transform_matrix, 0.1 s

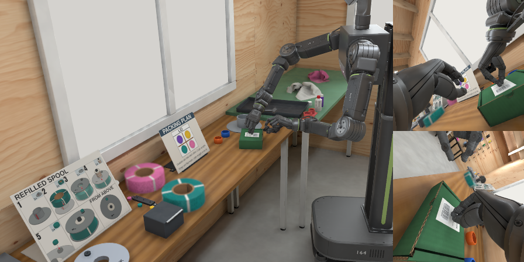R 556 31 61, 32 14 -94, 18 96 21, 0, tips 13 36 103, 20 42 105, 5 40 105, -8 35 51, -18 34 46. L 465 103 117, 84 0 -54, -54 -7 -84, 14, tips 13 -26 104, 20 -52 106, 6 -52 105, -9 -34 55, -18 -33 50. Base. Camera 411 1926 871, 21 -90 -38, -98 -19 -7
right matrix: -0.931 0.178 0.318 0.556 0.233 0.962 0.144 0.031 -0.280 0.208 -0.937 0.061; gripper: 0.000; thumb: 0.013 0.036 0.103; index: 0.020 0.042 0.105; middle: 0.005 0.040 0.105; ring: -0.008 0.035 0.051; little: -0.018 0.034 0.046
left matrix: 0.044 -0.542 0.839 0.465 -0.997 -0.075 0.004 0.103 0.061 -0.837 -0.544 0.117; gripper: 0.014; thumb: 0.013 -0.026 0.104; index: 0.020 -0.052 0.106; middle: 0.006 -0.052 0.105; ring: -0.009 -0.034 0.055; little: -0.018 -0.033 0.050
base: 0.000 0.000 0.000

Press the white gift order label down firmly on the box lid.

right matrix: -0.932 0.178 0.317 0.555 0.233 0.962 0.143 0.030 -0.279 0.207 -0.938 0.064; thumb: 0.014 0.038 0.102; index: 0.020 0.040 0.105; ring: -0.008 0.035 0.050
left matrix: 0.044 -0.543 0.839 0.465 -0.997 -0.075 0.004 0.103 0.061 -0.837 -0.544 0.117; index: 0.020 -0.053 0.106; ring: -0.009 -0.034 0.054
